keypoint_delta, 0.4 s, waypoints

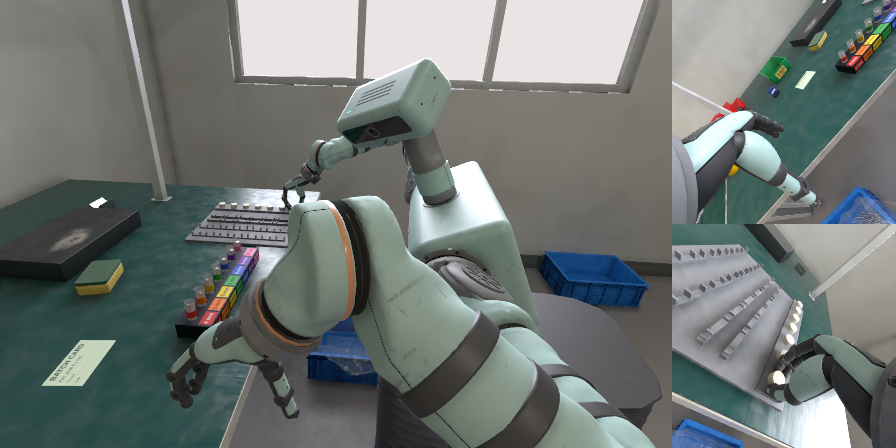R -127 466 1073, 0 100 0, -96 0 28, 18, tips 13 24 105, 20 54 105, 5 54 105. L -87 300 236, 0 100 0, 98 0 -20, 81, tips 13 10 103, 18 -89 104, 3 -90 105. Base. Camera 494, 1 44 90, 100 -1 0

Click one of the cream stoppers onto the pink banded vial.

R500500500484500505516500496t500506499i500496500m500495499 L500500500 B500500500
